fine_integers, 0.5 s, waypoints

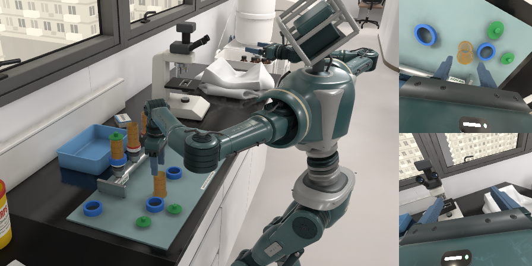R 492 -427 1195, 100 1 -1, 1 -100 1, 110. L 376 397 973, 0 -1 -100, -40 92 -1, 59. Base. Camera -373 1225 1662, 51 -73 -45, -81 -59 3
49219,-42739,119504,22301,155,22119,11000,37563,39650,97278,6336,-30739,229,5856,0,0,0

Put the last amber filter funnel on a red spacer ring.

49232,-42743,119505,22300,156,22118,11000,37187,39204,92294,6330,-30737,223,5856,-2,-3,0
